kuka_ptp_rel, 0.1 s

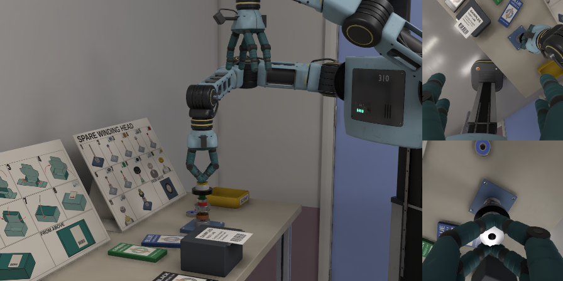R joints 98 42 -107 88 -83 79 63, 529 -217 152, 0 0 -100, -95 33 0, 0, tips 20 -2 128, 19 6 130, -19 1 128, -19 -6 130. L joints 129 -16 -102 31 -50 110 -39, 470 -72 458, 0 0 -100, 0 -100 0, 112, tips 19 66 131, 19 -66 131, -19 -66 131, -19 66 131. Torso joints 776. Base. Camera 1129 1090 498, -43 -89 -17, -90 43 -1

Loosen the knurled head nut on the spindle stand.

R: PTP_REL {A1 -0.44, A2 0.08, A3 0.51, A4 -0.17, A5 -0.17, A6 0.14, A7 -12.86}
